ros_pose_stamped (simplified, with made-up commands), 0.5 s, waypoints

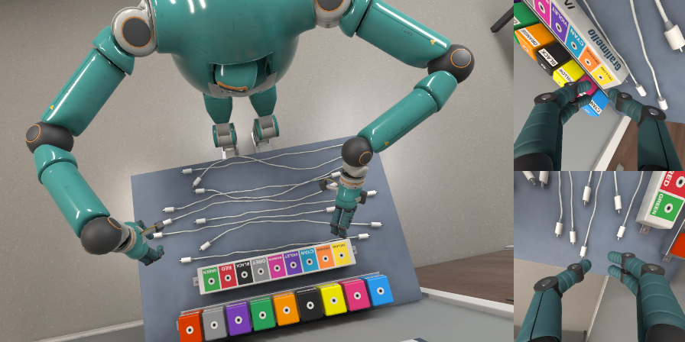R 536 -316 141, 4 9 -99, 95 30 7, 23, tips 0 -20 146, 12 20 147, -12 20 147. L 592 198 119, 69 -13 -71, -46 68 -57, 23, tips 0 21 145, 12 -19 146, -12 -19 146. Base. Camera 618 -48 992, -26 5 -97, 18 98 0
right_pose: {position: {x: 0.5361, y: -0.3165, z: 0.1406}, orientation: {x: -0.590, y: -0.806, z: -0.049, w: 0.011}}
right_gripper: {position: 0.0233}
right_thumb: {thumb_x: 0.0000, thumb_y: -0.0204, thumb_z: 0.1456}
right_index: {index_x: 0.0115, index_y: 0.0200, index_z: 0.1465}
right_middle: {middle_x: -0.0115, middle_y: 0.0200, middle_z: 0.1465}
left_pose: {position: {x: 0.5918, y: 0.1978, z: 0.1190}, orientation: {x: -0.342, y: 0.858, z: -0.204, w: 0.323}}
left_gripper: {position: 0.0228}
left_thumb: {thumb_x: 0.0000, thumb_y: 0.0209, thumb_z: 0.1452}
left_index: {index_x: 0.0115, index_y: -0.0191, index_z: 0.1462}
left_middle: {middle_x: -0.0115, middle_y: -0.0191, middle_z: 0.1462}
base: {forward: 0.0000, left: 0.0000, turn_left: 0.000}

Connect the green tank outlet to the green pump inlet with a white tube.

right_pose: {position: {x: 0.5730, y: -0.2901, z: 0.1170}, orientation: {x: -0.663, y: -0.748, z: -0.007, w: 0.013}}
right_thumb: {thumb_x: 0.0000, thumb_y: -0.0207, thumb_z: 0.1457}
right_index: {index_x: 0.0115, index_y: 0.0196, index_z: 0.1472}
right_middle: {middle_x: -0.0115, middle_y: 0.0196, middle_z: 0.1472}
left_pose: {position: {x: 0.6161, y: 0.2414, z: 0.1062}, orientation: {x: -0.546, y: 0.821, z: -0.073, w: 0.153}}
left_gripper: {position: 0.0231}
left_thumb: {thumb_x: 0.0000, thumb_y: 0.0211, thumb_z: 0.1453}
left_index: {index_x: 0.0115, index_y: -0.0194, index_z: 0.1463}
left_middle: {middle_x: -0.0115, middle_y: -0.0194, middle_z: 0.1463}
base: {forward: -0.0002, left: 0.0000, turn_left: 0.000}
